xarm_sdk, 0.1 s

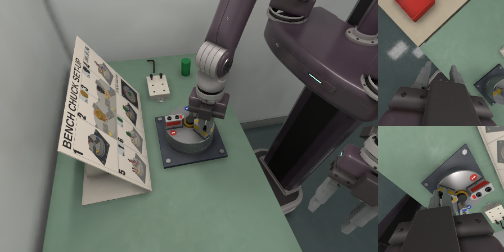R 422 19 128, -1 1 -100, 79 -62 -1, 11. L 336 349 229, 31 17 -94, 49 -87 1, 48. Base. Camera 633 372 624, -26 -58 -77, -93 37 4
right.set_servo_cartesian([422.4, 19.1, 127.6, -179.3, -0.4, 51.8])
right.set_gripper_position(96)
left.set_servo_cartesian([336.3, 348.7, 229.5, 179.6, -20.3, 29.6])
left.set_gripper_position(433)
base.move(0.0, 0.0, 0.0)

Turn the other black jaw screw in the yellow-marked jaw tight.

right.set_servo_cartesian([420.7, 18.8, 128.7, -179.2, -0.3, 68.8])
right.set_gripper_position(232)
left.set_servo_cartesian([336.6, 348.3, 229.5, 179.7, -20.4, 29.6])
